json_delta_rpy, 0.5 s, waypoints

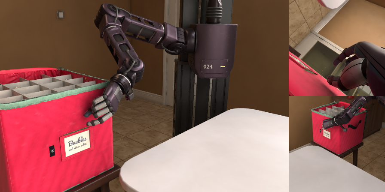R 518 -457 862, 19 -89 -42, 92 31 -23, 9, tips 13 30 104, 17 65 105, 5 37 62, -9 34 55, -18 33 50. Camera 1183 -312 1110, -96 1 -28, 1 100 0

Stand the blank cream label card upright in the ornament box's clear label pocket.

{"arm": {"position": {"x": 9.8, "y": 43.3, "z": 5.9}, "grip": 0.39, "thumb": {"thumb_x": -1.0, "thumb_y": -21.0, "thumb_z": 0.0}, "index": {"index_x": -5.0, "index_y": 4.2, "index_z": 0.0}, "middle": {"middle_x": 0.0, "middle_y": 0.0, "middle_z": 0.5}, "ring": {"ring_x": 0.6, "ring_y": 0.1, "ring_z": 0.1}, "little": {"little_x": 0.4, "little_y": 0.0, "little_z": -0.6}}}
